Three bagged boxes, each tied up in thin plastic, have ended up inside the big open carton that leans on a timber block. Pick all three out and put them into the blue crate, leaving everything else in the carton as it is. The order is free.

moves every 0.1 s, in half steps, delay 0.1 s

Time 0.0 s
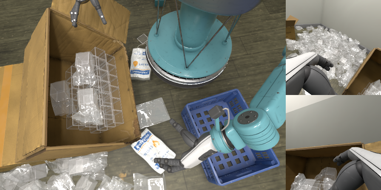C568 R437632378505559419401496491096t515488623i521606624m504606625e489562466 L508629263433562541536478591096t515512623i521394624m504394625e597595319

hold
R500506500 L500508500e504504495
R502522501e501514494 L500524500e512514488
R500534500501500498500e500524491 L500536500501500498500e517524484
R500536500e497524492 L500536500e517528484
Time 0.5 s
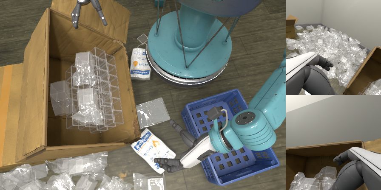C568 R438637378506559419400497491096t515488623i521606624m504606625e489565465 L508633263434563541536478591096t515512623i521394624m504394625e599597317

R498524499e496518494 L500522500e516520486
R500510500499500502500e499508497 L500506500499500502500e512506488
R500500500e498502499
hold
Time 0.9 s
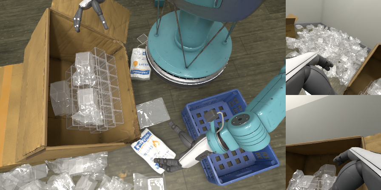C568 R437640378505559419401496491096t515488623i521606624m504606625e489567464 L508636263434562541536479591096t515512623i521394624m504394625e602600315

L500502500
hold
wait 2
Re479496506
Re462492510
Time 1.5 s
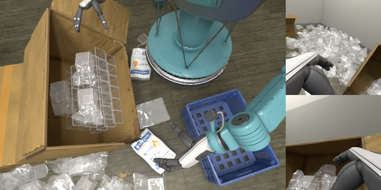C568 R437640378505559419401496491096t515488623i521606624m504606625e487567465 L508636263434562541536478591096t515512623i521394624m504394625e602600315

Re454490511
R500500500e450488511
Re439486510
R498504499502500501500e454494504 L500502504504498500500t500496501i500505501m500505500
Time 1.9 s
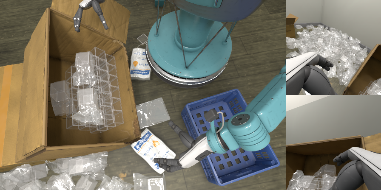C568 R437640378505559419401496491096t515488623i521606624m504606625e476564467 L508636263434562541536478591096t515512623i521394624m504394625e602600315

R498512499508502502500e498504499 L503506513512496499500
R496518498514502503500 L505510522521492499500t500496501i500505501m500505500
R495524497519502503500 L505514531530488499500t500496501m500501500
R495526497521504503500 L505516536533488496500t500489502i500506501m500502500
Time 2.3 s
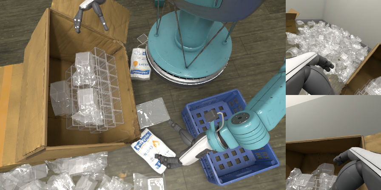C568 R437643378504565424400495491096t515488623i521606624m504606625e480567465 L508637266432558545532468589093t515508624i521400626m504399625e602601318

R496526498521504503500 L507516537533488496500t500497501i500501500m500501500
R495526497521502503500 L507516537535488497500t500493501i500504501m500504500
R494530499521502503500 L507518537535488497500t500502499i500499500m500501500
R496532498523504503500 L507518537533488496500t500496500i500503500m500502500
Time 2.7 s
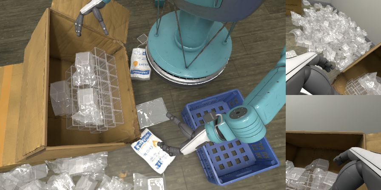C568 R435649377500575434400494493096t515488623i521606624m504606625e481571463 L509640274429547552523446581082t515500626i521404626m504402625e601601322

R496530498523504503500 L506518538532488498500t500506499i500497499m500499500
R496530498523502503500 L504516538532488498500t500505499
R495530497522502504500 L507516537533488496500
R495530497522504504500 L507516537535488497500
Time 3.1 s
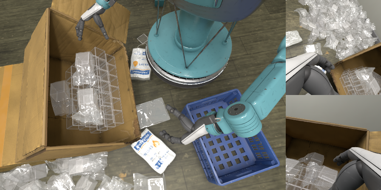C568 R434656377497585447400493495096t515488623i521606624m504606625e474575460 L510643282424536555515428567088t515504625i521402626m504401625e601602326

R495528497521504502500 L507518537535488497500
R495528497521504502500 L506518538533486496500
R495530497521502503500 L506518538532486498500
R496528498521502503500 L506514534530490499500
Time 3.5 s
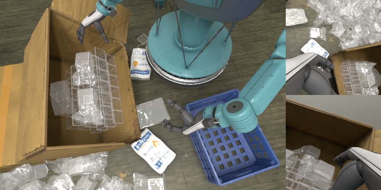C568 R433662377494592461400492496096t515488623i521606624m504606625e471581456 L511647290420524555507413548089t515505624i521401626m504401625e600602331

R496520498517502502500 L505512527523492498500
R498512499511502501500 L502508519516494499500
R499506497 L502504510
hold
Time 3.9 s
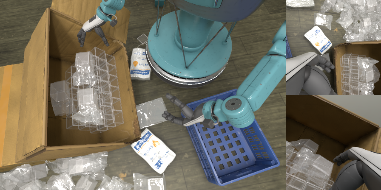C568 R432666377492595471401491496096t515488623i521606624m504606625e471584453 L512648295417516553504406535089t515505624i521401626m504401625e600602334

R500500500
hold
R496502500
R477514493
R457528483501500503500
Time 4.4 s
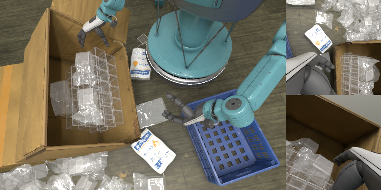C568 R432667377492595471401491497096t515488623i521606624m504606625e470585452 L512648295417516553504406535089t515505624i521401626m504401625e600602334

R440538477
R436542475
R443544476499500502500
R453544477501500503500
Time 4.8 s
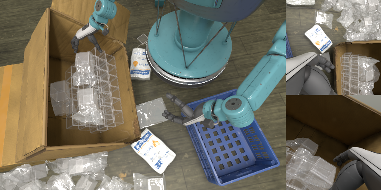C568 R419675372491595471401489496096t515488623i521606624m504606625e464591444 L512648295417516553504406535089t515505624i521401626m504401625e600602334

R469542481
R481540484
R488536488
R491528491
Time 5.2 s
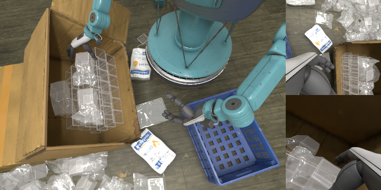C568 R413684369490595471401488496096t515488623i521606624m504606625e462596435 L512648295417516553504406535089t515505624i521401626m504401625e600602334

R495516496
hold
hold
hold
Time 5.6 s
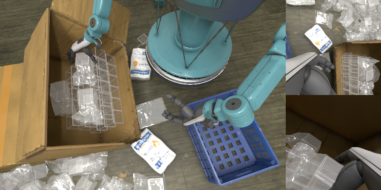C568 R412687368490595471401488496096t515487623i521606624m504606625e462597434 L512648295417516553504406535089t515505624i521401626m504401625e600602334

Ri500495501m500495500
hold
Ri500494500m500495500
Ri500495500m500495500
Ri500495500m500495500
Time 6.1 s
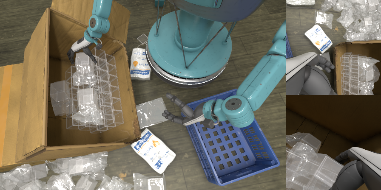C568 R412687368490595471401488496096t515487623i521598625m504601625e462597434 L512648295417516553504406535089t515505624i521401626m504401625e600602334

Ri500494500m500495500
Ri500494500m500495500
Ri500494500m500495500
Ri500494500m500495500
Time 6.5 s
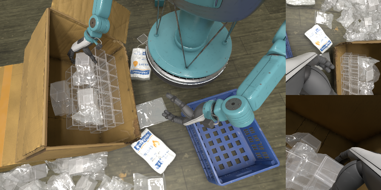C568 R412687368490595471401488496091t515487623i521591625m504594625e462597434 L512648295417516553504406535089t515505624i521401626m504401625e600602334

Ri500494500m500499500
Rt500504501i500498500
Rt500512503i500495500m500497500
Rt500518504i500490500m500494500
Rt500518504i500488500m500493500
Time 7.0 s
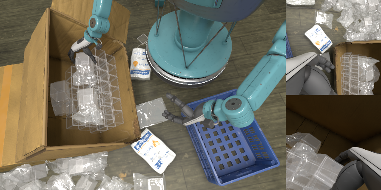C568 R412687368490595471401488496084t515491624i521587625m504592625e462597434 L512648295417516553504406535089t515505624i521401626m504401625e600602334

Rt500519503i500484499m500490499
Rt500518503m500490499
R498500499
Ri499486499
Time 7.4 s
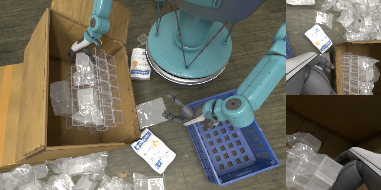C568 R412687368490595471401488496078t515494625i522585625m504589625e462597434 L512648295417516553504406535089t515505624i521401626m504401625e600602334

hold
hold
R506480505
R512460508500498500500
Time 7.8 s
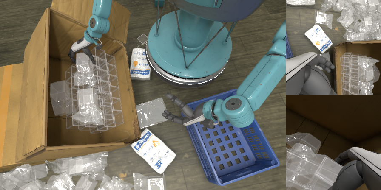C568 R413686368490595471401488496076t515495625i521583625m504588625e462597435 L512648295417516553504406535089t515505624i521401626m504401625e600602334

R518438509497494501500e503470548
R523422507493490501500
R530412503489482504500
R536414495485476504500
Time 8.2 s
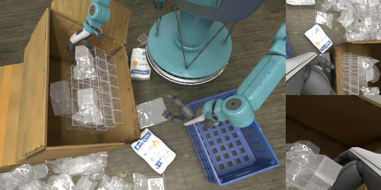C568 R417670369491594467401487489075t515495625i521583625m504587625e462588447 L512648295417516553504406535089t515505624i521401626m504401625e600602334

R549430477483470503500
R561452458482468505500
R571476441482470505500
R577490433482470505500e540522486
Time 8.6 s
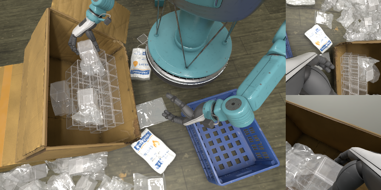C568 R430659361497589454406481470075t515495625i521583625m504587625e463584452 L512648295417516553504406535089t515505624i521401626m504401625e600602334

R579494430480468504500
R580494428480468504500
R580494428482470505500
R580496428482470505500
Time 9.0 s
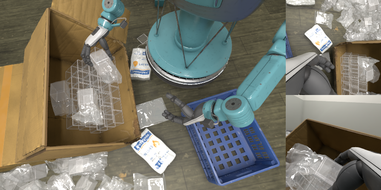C568 R447658345505582443416473453075t515495625i521583625m504587625e471590447 L512648295417516553504406535089t515505624i521401626m504401625e600602334

R578494427482468505500
R577494429482468505500
R577494429483470503500
R576494431483470503500
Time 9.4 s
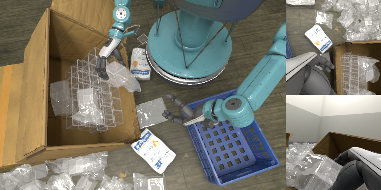C568 R464656330516575435429463440075t515495625i521583625m504587625e474596438 L512648295417516553504406535089t515505624i521401626m504401625e600602334

R564496442485474504500t500514502m500495500
R546498456487480503500
R525498477
R508498493
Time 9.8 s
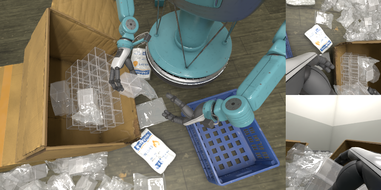C568 R475656320524569432439457434075t515495625i521583625m504587625e467599431 L512648295417516553504406535089t515505624i521401626m504401625e600602334

R500498500500498500500
hold
hold
R500500500 L484502510501502498500t500495500i500505500m500505500
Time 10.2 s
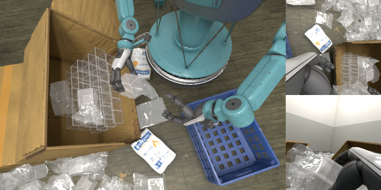C568 R475655320525569432440456433075t515495625i521583625m504587625e467599431 L512648295417516553504406535089t515505624i521401626m504401625e600602334

L468504520500502496500
L455504529501502494500t500496500i500504500m500505500
L447504534500504496500t500496500i500504500m500505500e474506498
L444508537t500496500i500504500m500505500e479506492
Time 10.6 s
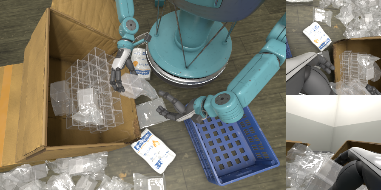C568 R475655320525569432439457433075t515495625i521583625m504587625e467599431 L504649301419518555502406534077t515500625i521408626m504407625e595604334

L447512536t500496500i500504500m500505500e483504489
L456510530501500498500t500496500i500504500m500505500e488504488
L470508521t500496500i500504500m500505500e490502493
L484504510t500496500i500504500m500505500e494502499
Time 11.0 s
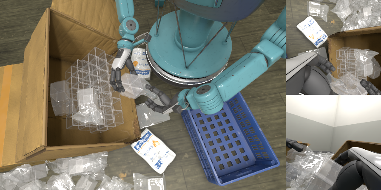C568 R475655320525569432439457433075t515495625i521583625m504587625e467599431 L494652307419519556501406534066t515495625i521413626m504414625e592605332

Lt500496500i500504500m500505500
Lt500496500i500504500m500505500
Lt500496500i500505500m500505500
Lt500496500i500505500m500505500
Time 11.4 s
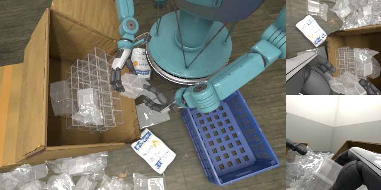C568 R475655320525569432439456433075t515495625i521583625m504587625e467599431 L494652308419519556501406534056t515490625i521418626m504420625e592605332

Lt500496500i500505500m500505500
Lt500501500i500505500m500499500
Li500505500m500499500
Li500505500
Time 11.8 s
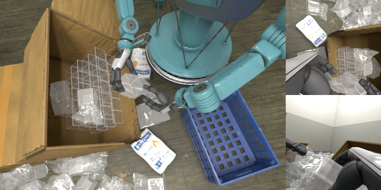C568 R475655320525569432439457433075t515495625i521583625m504587625e467599431 L494652308419519556501406534053t515490625i521425626m504420626e592605332

Li500506500
Li500503500
Lt500488499i500506499m500504499
Lt501476497i500512497m500508498
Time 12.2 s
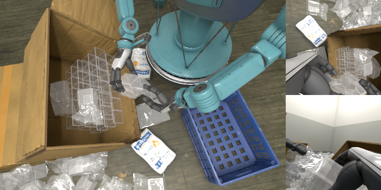C568 R475655320525569432439457433075t515495625i521583625m504587625e467599431 L494652308419519556501406534051t515490625i521428626m504421625e592605332

Lt502469494i499518494m500510497
Li499518495
Lt503470494i499520495m500513498
L501500503500500500500t504470494
Li499520494m500512497
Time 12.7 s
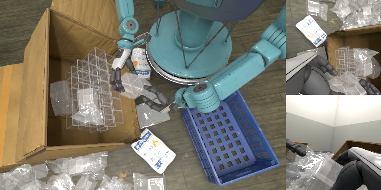C568 R475655320525569432439457433077t515493624i521583625m504588626e467599431 L494652308419519555501406535046t514487624i521429626m504423626e592605332

hold
Rt500508502i500494500m500498500 L500500500
Rt500501500i500499500m500499500
Rt500501500i500501500m500501500
Rt500501501
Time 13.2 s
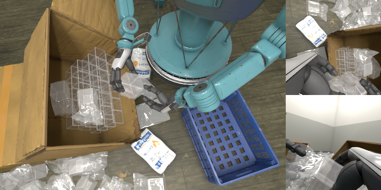C568 R475655320525569433440457433083t515489623i521585625m504589626e467599431 L494652308419519555501406535046t514488625i521430625m504424625e592605332

Rt500501501i500501500m500502500
Rt499500500i500501500m500502500
Rt500501500i500512499m500513499
Ri500522498m500518499
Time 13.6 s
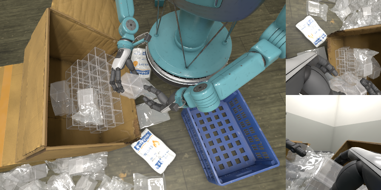C568 R475655320525569432440457433091t515487623i521590625m504595626e467599431 L494652308419519555501406535044t515486625i521430625m504425625e592605332

Ri500518498m500513499
Ri500506499m500504500
Rm500499500
hold
Rt499501500
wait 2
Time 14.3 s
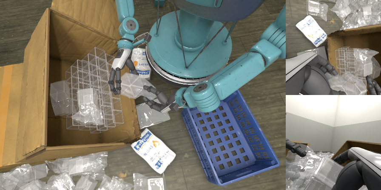C568 R475655320525569432439457433096t515488623i521606624m504607625e467599431 L494652308419519555501406534043t516485625i521431625m503425625e592605332

hold
Rt500501500
hold
Rt501502500
Rt501503500
Rt501503500
hold
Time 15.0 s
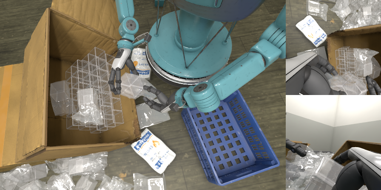C568 R475655320525569432439457433096t516491622i521606624m504607625e467599431 L494652308419519555501406534043t516485625i521431625m503425625e592605332

hold
Lt500471493i499518495m501509498
hold
hold
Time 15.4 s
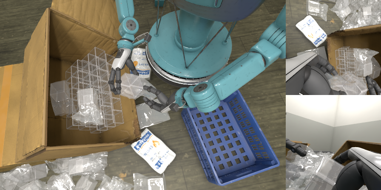C568 R475655320525569432439457433096t516492622i521606624m504607625e467599431 L494652308419519555501406534043t516485624i521430625m504425625e592605332

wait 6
Rt499501500
hold
hold
Rt500501501
hold
hold
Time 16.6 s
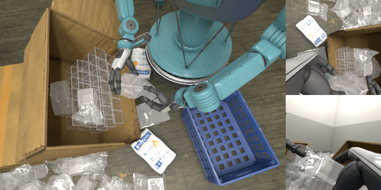C568 R475655320525569432439457433096t515492623i521606624m504607625e467599431 L494652308419519555501406534043t515485624i521430625m504424625e592605332

hold
hold
hold
hold
hold
Rt501501500
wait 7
R500498500 L501500498
R498490508 L513496491498500499500
R492480521 L536490477495502496500
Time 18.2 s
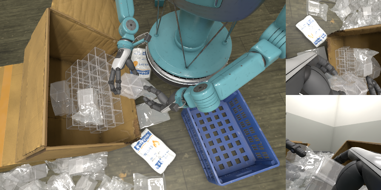C568 R475655320525569432439457433096t516492623i521606624m504607625e467599432 L494652308419519555501406534043t515485624i521430625m504424625e593604332

R487470531500502500500 L557488466493504492500
R483462539t499499500 L572490462489506486500
R479466534503506499500t499497500e519476543 L577496471483508480500t501471493i499521494m501514496
R473480523507512499500t499496500e548486528 L572506489477510478500
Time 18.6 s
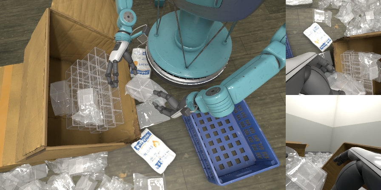C568 R472648327524570432439457434096t516492623i521606624m504607625e469594440 L507650301423530556495409541040t515483624i521433625m504424625e602601328

R469494509510518498500e562496510 L569514500477510475500
R466504501511520496500e532502498 L566516506476512472500
R465508498513522497500 L565516508476512472500
R463512498514522498500 L565518508476510472500t503469492i499518494
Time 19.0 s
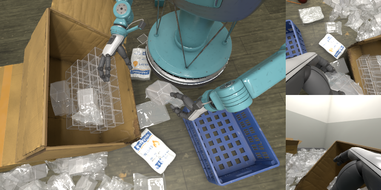C568 R465648329517574435429463440096t515488623i521606624m504607625e475594441 L522653301435553554483420557040t514484624i521433625m504425625e611597329

R466512497514522498500 L567522508476510472500
R464512496514522498500 L567524508476512472500
R466512497514524498500 L565528508476512472500
R464512496513524497500 L565530508476512472500
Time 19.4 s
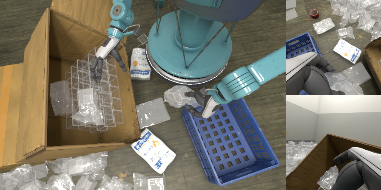C568 R457650328508580441420470448096t515488623i521606624m504607625e472596438 L537659302452574547473436572040t514484624i521433625m504425625e618593333

R466510497513522497500 L567532508476512472500
R464510496514522498500 L567536508476510472500
R464510496514522498500 L566538510475510474500
R464512496513522497500 L564542509475510474500e512488521
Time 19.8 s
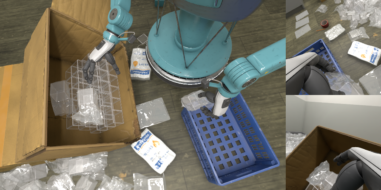C568 R449653328501585448412476460096t515488623i521606624m504607625e472599432 L552667303471589535469457584040t514484624i521433625m504425625e622590338

R464512496513522497500 L558550509478510476500
R464510496514522498500 L550562507481508480500
R462512495514522498500 L538574505487506485500
R462518495513522497500 L528588502492504489500t504469492
